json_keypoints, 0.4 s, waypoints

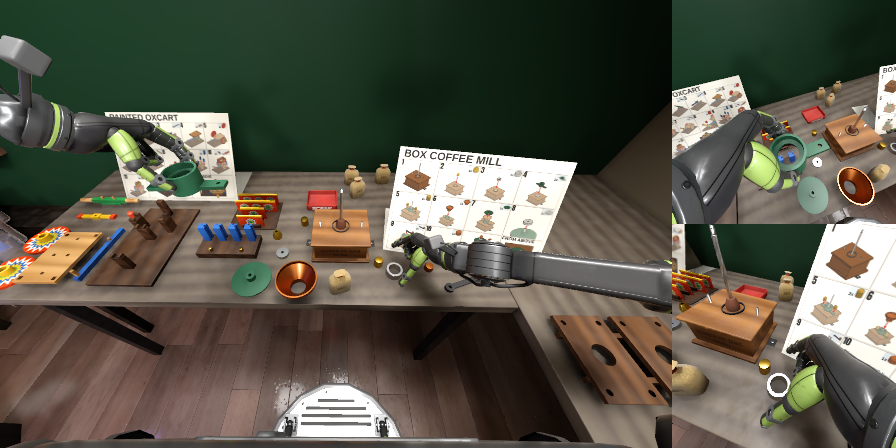R 437 -163 58, 1 50 -87, 100 -2 0, 71, tips 15 -12 123, 15 105 124, 6 44 75, -10 40 66, -21 39 59. L 449 290 323, -1 -49 -87, -100 2 0, 52, tips 15 -12 124, 24 -80 125, 6 -80 125, -10 -43 56, -22 -42 51. Base. Head 0 47. Camera 102 1 558, 69 0 -73, 0 -100 0
{"right": {"points": [436.3, -223.1, 161.7, 391.5, -162.7, 57.6, 482.9, -164.2, 57.5], "thumb": [14.9, -12.1, 123.0], "index": [15.5, 104.9, 124.0], "middle": [6.0, 43.7, 75.5], "ring": [-9.8, 40.1, 65.8], "little": [-21.4, 39.2, 59.4]}, "left": {"points": [450.8, 349.6, 427.5, 413.2, 291.1, 323.2, 485.5, 289.7, 323.1], "thumb": [14.7, -12.3, 124.4], "index": [23.6, -79.8, 125.4], "middle": [6.2, -79.7, 125.4], "ring": [-10.1, -43.4, 55.7], "little": [-21.8, -41.6, 50.6]}, "base": [0.0, 0.0, 0.000], "head": [0.004, 0.813]}

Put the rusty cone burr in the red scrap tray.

{"right": {"points": [436.4, -218.0, 165.4, 403.7, -156.4, 61.3, 475.3, -160.5, 61.2], "thumb": [14.9, 0.9, 124.2], "index": [15.1, 86.9, 120.9], "middle": [6.0, 43.6, 74.7], "ring": [-9.8, 41.0, 66.1], "little": [-21.3, 38.6, 59.2]}, "left": {"points": [449.6, 350.6, 428.8, 420.3, 291.6, 324.4, 478.2, 291.0, 324.6], "thumb": [18.1, -41.4, 118.4], "index": [22.8, -63.5, 122.7], "middle": [6.0, -66.3, 122.0], "ring": [-10.4, -42.8, 55.9], "little": [-21.3, -41.2, 51.5]}, "base": [0.1, -0.4, 0.000]}
